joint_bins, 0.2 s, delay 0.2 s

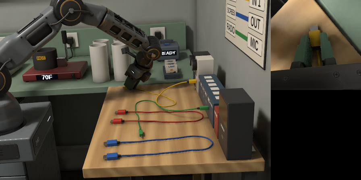R joints -23 50 77 31 75 -135, 485 280 21, -46 34 -82, 58 81 1, 19. Torso joints 406. Camera 486 -998 442, 1 94 -33, 100 -4 -7

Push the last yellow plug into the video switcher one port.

135 111 145 142 111 155 0 128
